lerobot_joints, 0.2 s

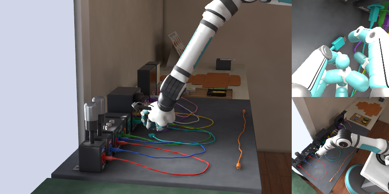R joints -25 72 77 116 -46 27, 686 114 36, 35 -55 -76, -68 -70 20, 29, tips 0 13 127, 34 -11 146, 21 30 147, 13 -13 103, 22 8 80. Torso joints 813. Base. Camera 407 1730 519, 18 -96 -21, -98 -19 0
{"j1.pos": -25.1, "j2.pos": 71.8, "j3.pos": 76.7, "j4.pos": 116.5, "j5.pos": -46.4, "j6.pos": 26.8, "grip.pos": 18, "thumb_x.pos": 0.0, "thumb_y.pos": 12.6, "thumb_z.pos": 126.8, "index_x.pos": 34.5, "index_y.pos": -11.5, "index_z.pos": 146.2, "middle_x.pos": 21.1, "middle_y.pos": 29.7, "middle_z.pos": 146.6, "ring_x.pos": 12.7, "ring_y.pos": -12.7, "ring_z.pos": 102.6, "little_x.pos": 22.1, "little_y.pos": 8.0, "little_z.pos": 79.9, "t1.pos": 812.5, "forward.pos": 0.0, "left.pos": 0.0, "turn_left.pos": 0.0}

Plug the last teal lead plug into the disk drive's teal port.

{"j1.pos": -25.0, "j2.pos": 72.8, "j3.pos": 77.1, "j4.pos": 115.8, "j5.pos": -43.8, "j6.pos": 26.3, "grip.pos": 26, "thumb_x.pos": 0.0, "thumb_y.pos": 28.0, "thumb_z.pos": 100.1, "index_x.pos": 34.5, "index_y.pos": -11.6, "index_z.pos": 146.1, "middle_x.pos": 21.1, "middle_y.pos": 29.9, "middle_z.pos": 146.5, "ring_x.pos": 12.5, "ring_y.pos": -17.2, "ring_z.pos": 93.5, "little_x.pos": 20.3, "little_y.pos": 6.7, "little_z.pos": 93.5, "t1.pos": 812.5, "forward.pos": 0.1, "left.pos": 0.0, "turn_left.pos": 0.0}
